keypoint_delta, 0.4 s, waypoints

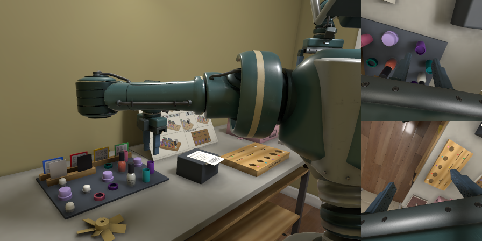R 465 35 855, 0 100 0, -100 0 9, 110. L -89 312 823, 0 100 1, 72 1 -70, 41. Base. Camera 414, 1 24 97, 100 -5 0

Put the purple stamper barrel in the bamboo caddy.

R500500500 L497556505500501500500501500 B500500500
